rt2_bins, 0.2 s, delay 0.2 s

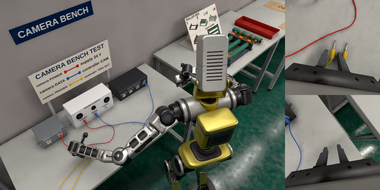R 467 -60 134, 34 0 -94, 0 -100 0, 30. L 193 648 15, 29 -31 -91, -72 -69 0, 30. Base. Camera -614 508 1281, 67 -18 -72, -29 -96 -4

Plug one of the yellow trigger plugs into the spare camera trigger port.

0 128 128 128 128 128 128 186 128 128 128 128 128 128 255 128 128 128
